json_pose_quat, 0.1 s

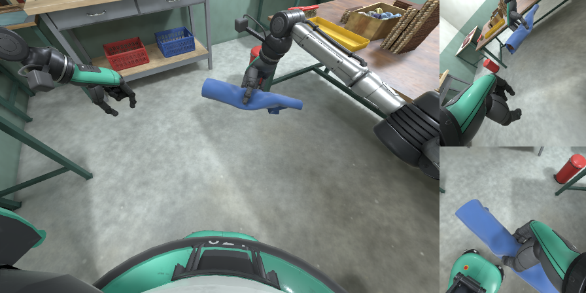R 550 -48 154, -52 23 -82, 85 13 -51, 23, tips 19 19 125, 21 61 127, 4 53 126, -12 53 121, -28 51 110. L 443 304 194, -1 0 -100, -70 72 0, 20, tips 15 -22 124, 16 -72 125, 6 -43 74, -10 -41 66, -21 -39 60. Base. Head 4 52. Camera 109 5 526, 55 4 -83, 6 -100 -1
{"right": {"position": [0.550, -0.048, 0.154], "rotation": [0.283, -0.654, -0.695, 0.099], "gripper": 0.023, "thumb": [0.019, 0.019, 0.125], "index": [0.021, 0.061, 0.127], "middle": [0.004, 0.053, 0.126], "ring": [-0.012, 0.053, 0.121], "little": [-0.028, 0.051, 0.110]}, "left": {"position": [0.443, 0.304, 0.194], "rotation": [0.005, 0.376, -0.927, 0.001], "gripper": 0.020, "thumb": [0.015, -0.022, 0.124], "index": [0.016, -0.072, 0.125], "middle": [0.006, -0.043, 0.074], "ring": [-0.010, -0.041, 0.066], "little": [-0.021, -0.039, 0.060]}, "base": [0.000, 0.000, 0.000], "head": [0.064, 0.903]}

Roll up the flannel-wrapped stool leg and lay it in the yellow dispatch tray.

{"right": {"position": [0.551, -0.048, 0.154], "gripper": 0.008, "thumb": [0.016, 0.041, 0.120], "index": [0.020, 0.046, 0.122], "middle": [0.004, 0.047, 0.123], "ring": [-0.012, 0.052, 0.121], "little": [-0.027, 0.050, 0.109]}, "left": {"position": [0.444, 0.304, 0.193], "index": [0.015, -0.071, 0.125], "middle": [0.006, -0.044, 0.074], "little": [-0.021, -0.039, 0.059]}, "base": [0.009, -0.002, -0.003]}
